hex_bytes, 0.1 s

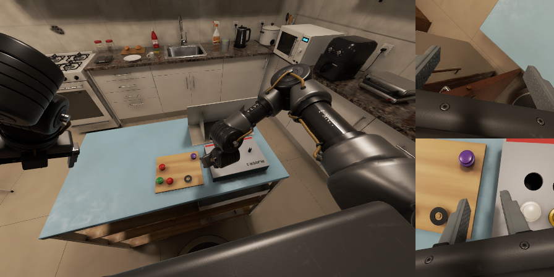R 0 562 367, -29 83 48, 85 0 52, 40. L -417 299 169, -62 78 -9, 62 55 56, 110. Base. Camera 681, 0 75 66, 100 0 0

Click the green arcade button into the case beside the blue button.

8516E48368467FE794A23800800800800800800000800800800
